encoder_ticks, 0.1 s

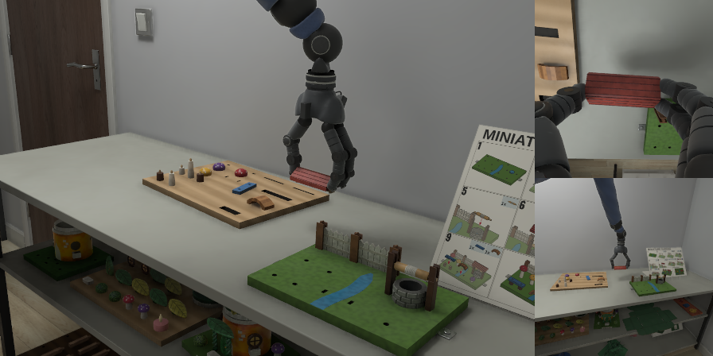R joints -18 133 -44 90 -21 40 -146, 462 -953 132, 1 0 -100, -31 -95 -1, 94, tips 0 -60 177, 15 57 178, -15 57 178. Torso joints 609. Base. Camera -589 -1388 475, 85 44 -30, 47 -88 2
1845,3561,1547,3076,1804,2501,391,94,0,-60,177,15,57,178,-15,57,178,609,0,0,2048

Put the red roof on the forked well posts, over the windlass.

1855,3547,1498,3039,1822,2524,352,80,0,-38,176,15,40,177,-15,40,177,609,0,0,2048
